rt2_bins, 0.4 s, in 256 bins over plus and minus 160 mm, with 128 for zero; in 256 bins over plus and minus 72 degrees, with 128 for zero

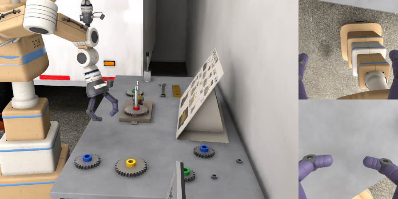R 402 -426 76, 27 -27 -93, -72 -69 -1, 43, tips 0 -30 130, 0 29 130. L 314 146 254, 0 0 -100, 0 -100 0, 126, tips 0 75 146, 0 -74 147. Base. Camera 427 -1492 562, 11 93 -36, 99 -12 1

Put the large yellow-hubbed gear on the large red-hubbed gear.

0 126 122 125 128 129 127 168 128 128 128 128 128 128 128 128 128 128 128 128 0 128 128 128 128 128 128 128 128 128
